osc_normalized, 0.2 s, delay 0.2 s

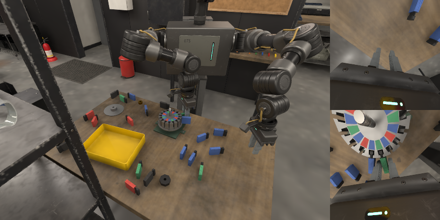R 393 -57 67, 0 0 -100, -93 -35 0, 19. L 621 210 93, 0 0 -100, -99 -14 0, 25. Base. Camera 1118 -101 641, -80 -7 -60, -8 100 -1

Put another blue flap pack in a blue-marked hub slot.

[0.057, 0.051, 0.206, 0.000, 0.002, 0.042, 0.55, 0.000, 0.000, 0.000, 0.000, 0.000, 0.000, 0.55, 0.000, 0.000, 0.000]
